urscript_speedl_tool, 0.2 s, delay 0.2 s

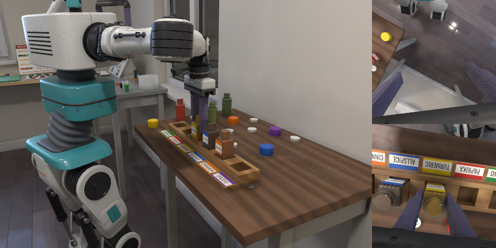R 37 334 939, 0 100 0, -43 0 90, 42. L -308 53 1354, 0 100 0, -90 0 43, 128. Base. Camera 412, -1 33 95, 100 2 0

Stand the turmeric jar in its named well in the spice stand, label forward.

speedl(in_tool([0.000, 0.000, 0.002, 0.00, 0.00, 0.00]), a=5) # right
rq_move(187) # right
speedl(in_tool([0.000, 0.000, 0.000, 0.00, 0.00, 0.00]), a=5) # left
rq_move(0) # left
set_base([0.000, 0.000, 0.00])
